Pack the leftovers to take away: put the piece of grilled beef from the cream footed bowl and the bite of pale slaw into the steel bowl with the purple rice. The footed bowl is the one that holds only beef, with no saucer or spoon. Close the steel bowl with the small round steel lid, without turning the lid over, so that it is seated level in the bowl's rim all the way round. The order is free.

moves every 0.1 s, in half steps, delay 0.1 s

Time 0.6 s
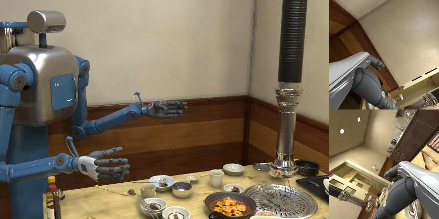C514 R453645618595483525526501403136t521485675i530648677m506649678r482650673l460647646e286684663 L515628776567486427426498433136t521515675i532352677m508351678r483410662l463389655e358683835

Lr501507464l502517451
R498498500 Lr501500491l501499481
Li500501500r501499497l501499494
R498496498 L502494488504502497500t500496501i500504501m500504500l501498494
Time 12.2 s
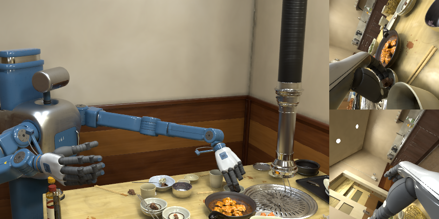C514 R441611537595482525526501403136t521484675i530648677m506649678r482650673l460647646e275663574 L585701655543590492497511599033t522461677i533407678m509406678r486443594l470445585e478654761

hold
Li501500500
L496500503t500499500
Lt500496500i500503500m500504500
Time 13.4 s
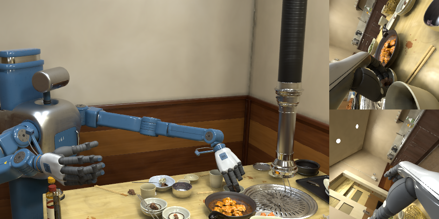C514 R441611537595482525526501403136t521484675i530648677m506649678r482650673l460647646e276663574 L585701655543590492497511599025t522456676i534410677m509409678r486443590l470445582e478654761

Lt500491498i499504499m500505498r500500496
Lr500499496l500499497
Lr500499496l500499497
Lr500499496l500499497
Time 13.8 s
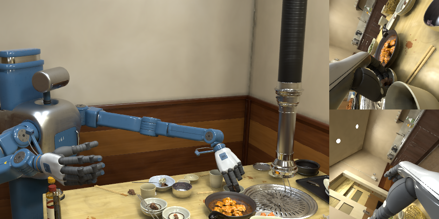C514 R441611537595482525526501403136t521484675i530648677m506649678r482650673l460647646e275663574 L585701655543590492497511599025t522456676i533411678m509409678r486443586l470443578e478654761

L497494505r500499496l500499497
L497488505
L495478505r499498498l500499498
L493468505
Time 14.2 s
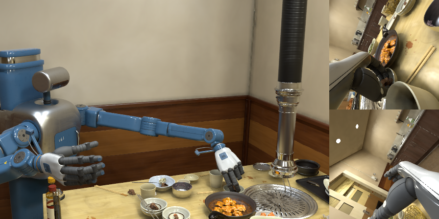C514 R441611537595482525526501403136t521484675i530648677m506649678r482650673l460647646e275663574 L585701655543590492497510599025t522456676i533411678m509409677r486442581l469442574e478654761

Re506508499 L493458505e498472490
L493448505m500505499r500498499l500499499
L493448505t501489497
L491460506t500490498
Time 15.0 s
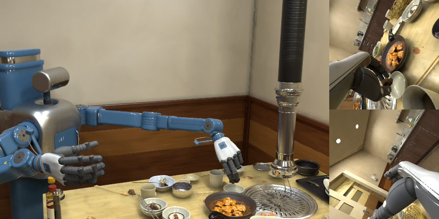C514 R441611537595482525526501403136t521484675i530648677m506649678r482650673l460647646e276664574 L583688656543590492497510599025t522456677i533410678m509409678r486439580l469440572e479647764

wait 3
L496496503
hold
hold
L494496503500498500500
L482490501501488504500
L467482499503476506500
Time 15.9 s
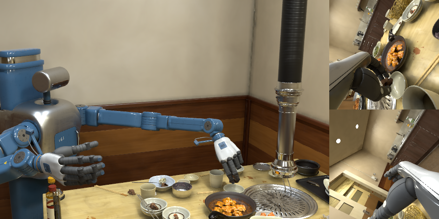C514 R441611537595482525526501403136t521484675i530648677m506649678r482650673l460647646e276664574 L583688655543590492496510599025t522456677i533410678m509409678r486439580l469440572e479647764

L455478497503468508500t500490497m500506498
L451478496503466508500t501488497i499505499
L451482498504466510500t501486496i499506498m500507497
L451484498504466510500
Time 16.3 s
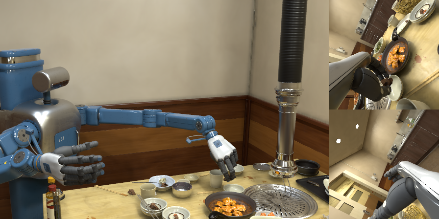C514 R441611537595482525526501403136t521484675i530648677m506649678r482650673l460647646e275664574 L575685655538592503475507596024t522456677i533410678m509409678r486439580l469440572e481643770

L447486498504466510500e494472489
L441488499504466510500e495470483
L437490500504466510500
L435494500504466510500
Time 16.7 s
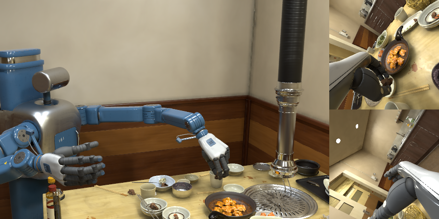C514 R441612537595482525526501403136t521484675i530648677m506649678r482650673l460647646e276664574 L563683655530594514450503587024t522455677i533411677m509410678r486439580l469440572e481637772

L435500500506464511500
L435500500506464511500
L431502499506466511500
L425506500506466511500e488486461
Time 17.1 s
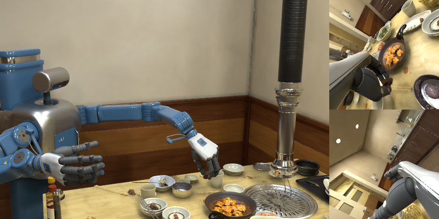C514 R441611537595482525526501403136t521484675i530648677m506649678r482650673l460647646e276664574 L549683655519596522429498570024t522455677i533411677m509410678r486439580l469440572e480633769

L421512500506466511500
L419512499508466511500
L421512498508468511500
L427512499506470511500
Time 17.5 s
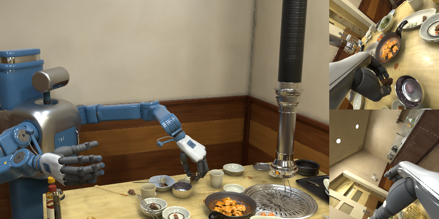C514 R441611537595482525526501403136t521484675i530648677m506649678r482650673l460647646e276664574 L532685656506596528414491550024t522455677i533411677m509410678r486439580l469440572e478631765

L443508501506476509500
L460506500505484507500e488500465
Le490496477
L492498501
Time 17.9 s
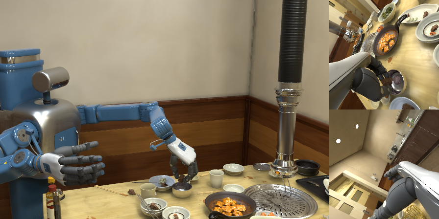C514 R441611537595482525526501403136t521484675i530648677m506649678r482650673l460647646e276664574 L520687655497595530407486533024t522455677i533411677m509410678r486439580l469440572e477631760

hold
Lt499491497i500504499m500505498
hold
hold
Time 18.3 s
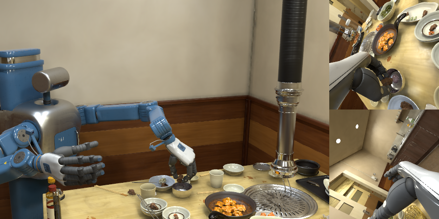C514 R441611537595482525526501403136t521484675i530648677m506649678r482650673l460647646e276664574 L519687655495595531407485533024t522456677i534411677m509410678r486439580l469440572e476630759

hold
L500500502
hold
hold
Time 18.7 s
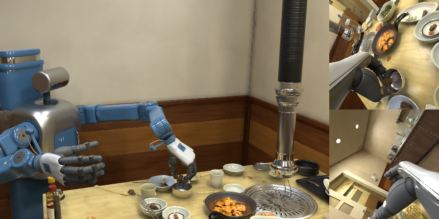C514 R441611537595482525526501403136t521484675i530648677m506649678r482650673l460647646e276664574 L519688655495595531407484533025t522456676i534411677m509410678r486439580l469440572e476630759

hold
L498512502
L498526502
L498534502t500489497
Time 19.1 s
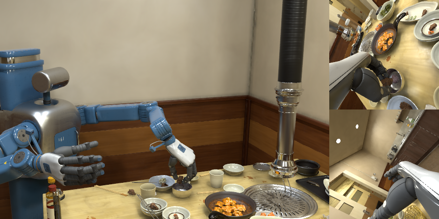C514 R441611537595482525526501403136t521484675i530648677m506649678r482650673l460647646e276664574 L519690655495595531407484533025t522456676i534411677m509410678r486439580l469440572e476631759

L498530502t500490498
L498526502
L498520502
L498514502
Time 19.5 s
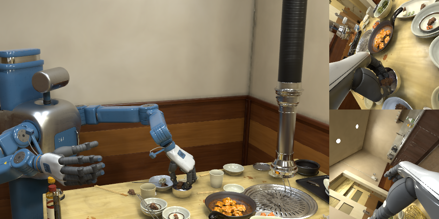C514 R441611537595482525526501403136t521484675i530648677m506649678r482650673l460647646e276664574 L519697655495595531407484533025t522456677i534411677m509410678r486439580l469440572e477635759

L498512502
hold
Lt500489497
L501502504t500488496
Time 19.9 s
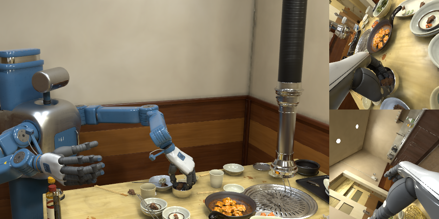C514 R441611537595482525526501403136t521484675i530648677m506649678r482650673l460647646e276664574 L519698655495595531407485533024t522456677i534411677m509410677r486439580l469440572e477636760

Lt500489497
Lt500488497m499506498
L498500502t500487497i499505499
Lt500493498i499503499m500503499
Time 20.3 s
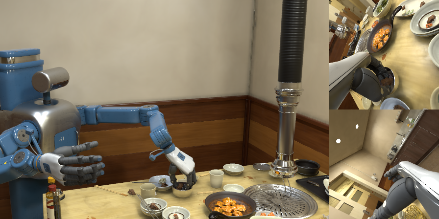C514 R441611537595482525526501403136t521484675i530648677m506649678r482650673l460647646e276664574 L519699655495595531407485533024t522455676i534411677m509410678r486439580l469440572e477636760

Lt500501500i500501500m501500500
Li500499500m501499500
Lt500501500
Lt500502500i500499500m500498500
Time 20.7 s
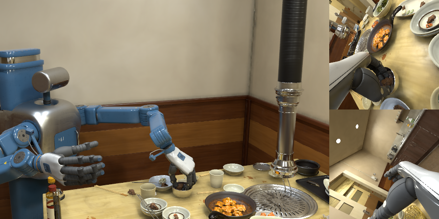C514 R441611537595482525526501403136t521484675i530648677m506649678r482650673l460647646e276664574 L519699655496595531407485533025t522456676i534409678m509410678r486439580l469440572e477637760

Li500499500m500497500
Lt500505500i500497499m500494500
Lt500506500
Li500497500m500493501
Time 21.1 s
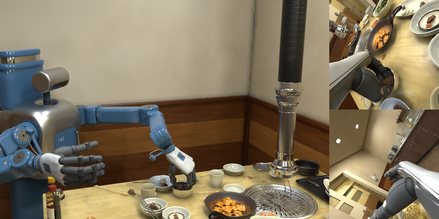C514 R441611537595482525526501403136t521484675i530648677m506649678r482650673l460647646e276664574 L519699655495595531407485533025t522455675i534408677m509409676r486439580l469440572e477637760

Lt499508501m500493501
Lt499509502i501497501m500492502
Lt499511502
Lt500512502m500492502
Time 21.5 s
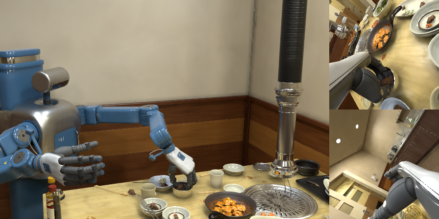C514 R441611537595482525526501403136t521484675i530648677m506649678r482650673l460647646e276664574 L519699655495595531407485533026t522455675i534407677m509408676r486439580l469440572e477637760

Lt500513503m500491503
Lt500513503
Lt500514503m500490503
Lt500515503i501497500
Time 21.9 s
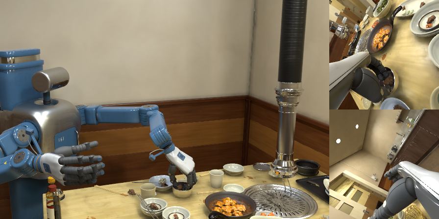C514 R441611537595482525526501403136t521484675i530648677m506649678r482650673l460647646e276664574 L519699655496595531407485533027t522455675i534407677m509408677r486439580l469440572e477636760

Lt500516503m500490503
L499490504t500517503m500489503
L499476504t500518503i501496501
L498458502
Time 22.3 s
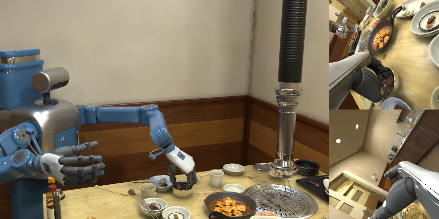C514 R441612537595482525526501403136t521484675i530648677m506649678r482650673l460647646e276664574 L519697655496595531407485533033t522459677i534406677m509404678r486439580l469440572e477636760

L498448502i500500501e492472489
L500448502t500495499i499503500m500504499r500501502l500501502
L498458502t500490498m500507498r500504505l501502505
L498476502t499490498i499501500m500507498r500503509l502504506
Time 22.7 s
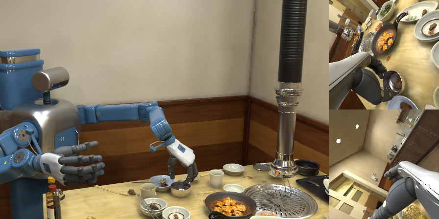C514 R441611537595482525526501403136t521484675i530648677m506649678r482650673l460647646e276664574 L519688655495595531407484533046t522470678i534406678m509399679r486440581l468441573e476631760

Lm500504499r500500507l501501505
Lr500501504l500500505
Lt500499500r500500503l500500504
Lt500502500i500497500m500498500r500500503
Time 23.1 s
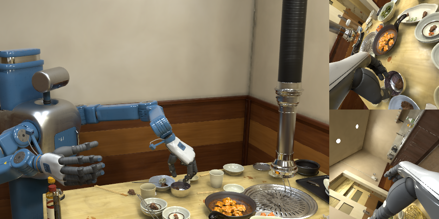C514 R441611537595482525526501403136t521484675i530648677m506649678r482650673l460647646e276664574 L519686655495595531407484533035t521462676i534406678m509405678r486442589l469443580e476630759

L497498509496512501500t500504500i500495500m500496500r500500503l500500502
L495498517490528504500r500500503l501500502
L496498523488536504500
L496496523488536504500r500501502l501501501
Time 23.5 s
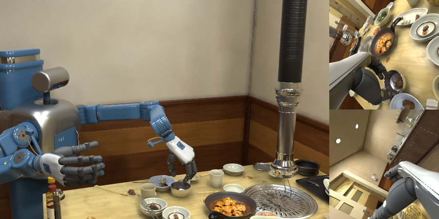C514 R441612537595482525526501403136t521484675i530648677m506649678r482650673l460647646e276664574 L518686657498596528412485545043t521466676i534401678m509401678r486442593l470444583e478631765

L493496521488536504500l500501501
L491498520489536506500
L490500524489534506500e513520555
L486498529488534504500e511518557
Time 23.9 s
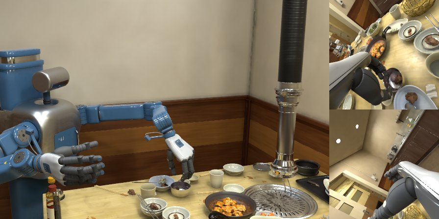C514 R441611537595482525526501403136t521484675i530648677m506649678r482650673l460647646e276664574 L517686660502598521428487568044t521466676i534401678m509401678r486443594l470445585e482635779

L483498533489534506500
L479500534489534506500
L479498532489536506500
L477498532489536506500
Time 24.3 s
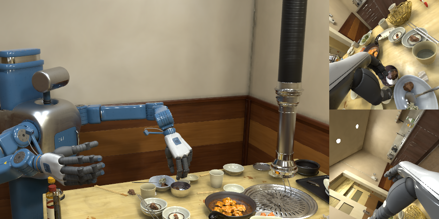C514 R441611537595482525526501403136t521484675i530648677m506649678r482650673l460647646e276664574 L513687666504599513448491585044t521466676i534401678m509401678r486443594l470445585e484639793

L475498536489534506500
L472498541491534506500
L469500545491534506500e497528557
L465500548489536506500e497526557
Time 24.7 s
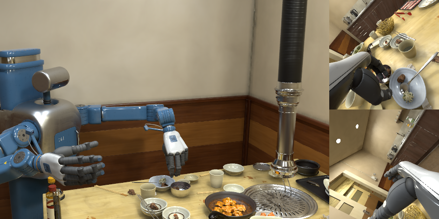C514 R441611537595482525526501403136t521484675i530648677m506649678r482650673l460647646e276664574 L507687673504600505473496596044t521466676i534401678m509401678r486443594l470445585e484645806

L465500550489536508500
L465498550491536507500
L470500543493530507500
L477498532493524505500
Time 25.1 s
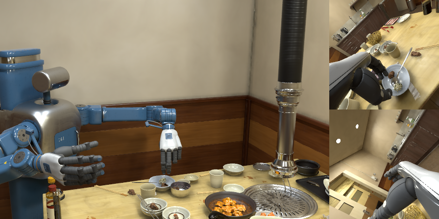C514 R441611537595482525526501403136t521484675i530648677m506649678r482650673l460647646e276664574 L500687682502600497499503600044t521466676i534401678m509401678r486443594l470445585e483650819

L487500520497514505500
hold
hold
hold
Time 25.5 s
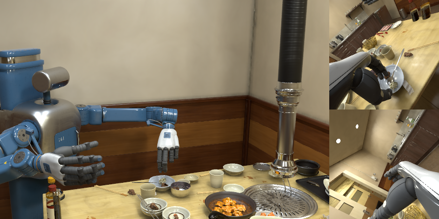C514 R441611537595482525526501403136t521484675i530648677m506649678r482650673l460647646e276664574 L498687685500600495507505600044t521466676i534401678m509401678r486443594l470445585e482653823

L499518504
L497540507
L499552506
L499548504
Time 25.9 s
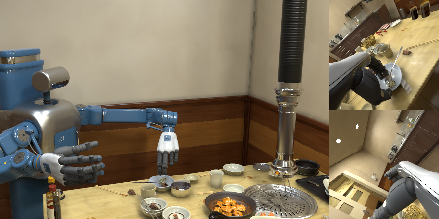C514 R441611537595482525526501403136t521484675i530648677m506649678r482650673l460647646e276664574 L497693686499600495507505600044t521466676i534401678m509401678r486443594l470445585e481656824

L498540502e498514502
L498530502
L499522504
L499518506
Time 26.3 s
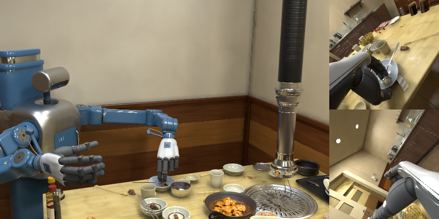C514 R441611537595482525526501403136t521484675i530648677m506649678r482650673l460647646e276664574 L497701686499600495507505600044t521466676i534401678m509401678r486443594l470445585e481659825

L499508508
L500500512
L500496514
L501496516
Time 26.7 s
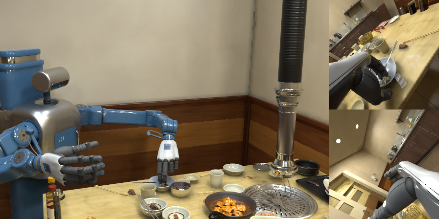C514 R441611537595482525526501403136t521484675i530648677m506649678r482650673l460647646e276664574 L497703688499600495507505600044t521466676i534401678m509401678r486443594l470445585e480660826

L501496516
L500496514
L500494512i500501500
L498492512
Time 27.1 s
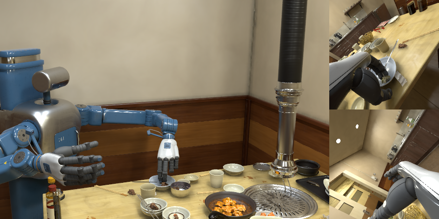C514 R441611537595482525526501403136t521484675i530648677m506649678r482650673l460647646e276664574 L498703690499600495507505600044t521466676i534400678m509401678r486443594l470445585e480660829

L500490512
L500490512
hold
hold
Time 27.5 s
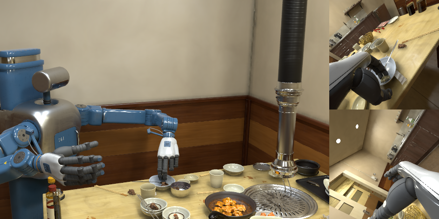C514 R441611537595482525526501403136t521484675i530648677m506649678r482650673l460647646e276664574 L498701692499600495507505600044t521466676i534401678m509401678r486443594l470445585e479660831

hold
hold
hold
hold
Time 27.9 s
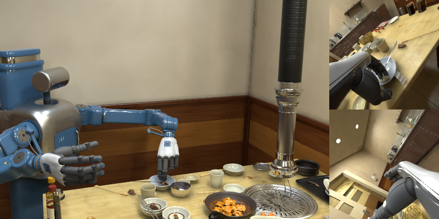C514 R441611537595482525526501403136t521484675i530648677m506649678r482650673l460647646e276664574 L498701692499600495507505600044t521466676i534401678m509401678r486443594l470445585e479660831

hold
hold
L499492506502500500500
L499490508504500499500i500501499
L499488508506500499500
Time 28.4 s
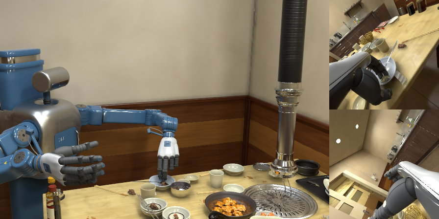C514 R441611537595482525526501403136t521484675i530648677m506649678r482650673l460647646e276664574 L498701693499600496507505600044t521466676i534401678m509401678r486443594l470445585e479659831

L497490509506500499500
L498488511504502499500
L500490510504502499500
L501492506i500500501
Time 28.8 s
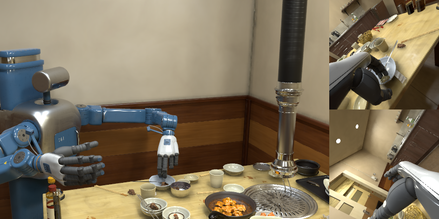C514 R441611537595482525526501403136t521484675i530648677m506649678r482650673l460647646e276664574 L498699694500600499507501600044t521466676i534401677m509401678r486443594l470445585e480657830

L498496502
hold
hold
Lt500499500i500503500m500501500
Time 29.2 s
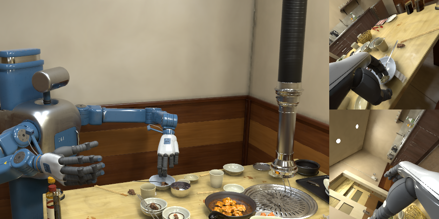C514 R441611537595482525526501403136t521484675i530648677m506649678r482650673l460647646e276664574 L498698695500600500507500600044t521466676i534401678m509401678r486443594l470445585e480657830

Lt500496500i500506499m500505500
Li500501499
Lt500496500m500505500
Lt500497500i500498500m500505500
